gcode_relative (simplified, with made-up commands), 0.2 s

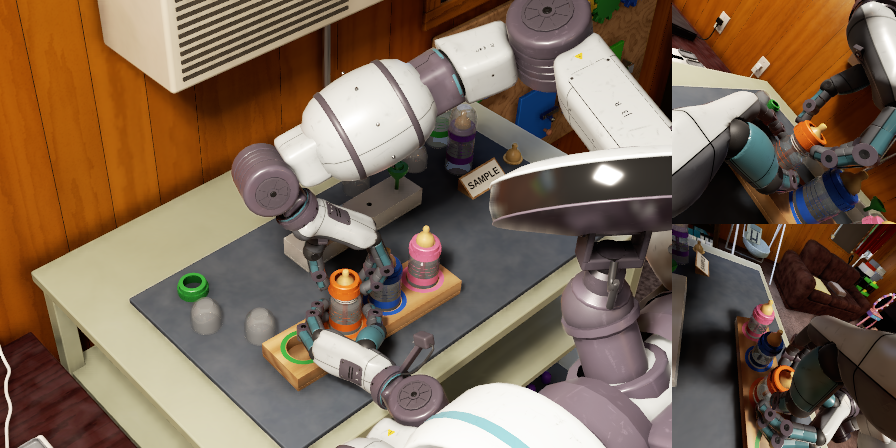R 640 -116 137, 0 -1 -100, -61 -80 1, 42, tips 21 25 153, 30 87 154, 6 88 154. L 631 -108 74, 70 -68 -22, -70 -72 1, 52, tips 22 -21 154, 29 -93 155, 6 -92 155. Base. Camera -217 691 1269, 56 -51 -66, -67 -74 1

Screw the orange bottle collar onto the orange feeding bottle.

T1 G91 G1 X-0.1 Y-0.2 Z-7.0 A0.0 B0.0 C0.0 S27.4
T2 G91 G1 X0.0 Y0.0 Z0.0 A0.0 B0.0 C0.0 S42.7
T2 M100 (thumb) 0.1 -3.0 0.0
T2 M100 (index) 1.0 4.0 0.0
T2 M100 (middle) 0.0 4.0 0.0
